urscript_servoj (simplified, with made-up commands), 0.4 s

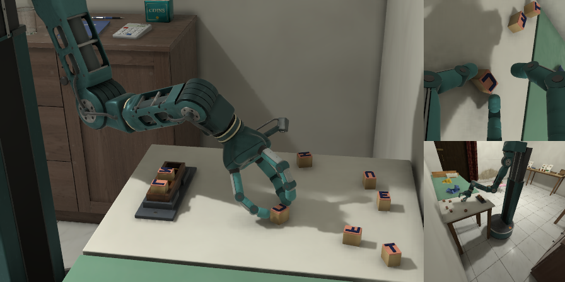R joints 19 16 96 29 -82 58, 602 -147 41, 65 -37 -66, -13 -92 38, 51, tips 0 -34 153, 29 17 152, -29 17 153. Torso joints 622. Base. Camera 791 -1124 642, -28 86 -43, 95 30 -3
servoj([0.3372, 0.2783, 1.6681, 0.5098, -1.4291, 1.0177])
rq_move(167)
set_thumb([0.000, -0.034, 0.153])
set_index([0.029, 0.017, 0.152])
set_middle([-0.029, 0.017, 0.153])
set_torso([0.622])
set_base([0.000, 0.000, 0.0000])

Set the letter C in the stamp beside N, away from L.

servoj([0.3395, 0.2931, 1.6249, 0.5134, -1.4053, 1.0014])
rq_move(212)
set_thumb([0.000, -0.021, 0.153])
set_index([0.018, 0.010, 0.152])
set_middle([-0.018, 0.011, 0.153])
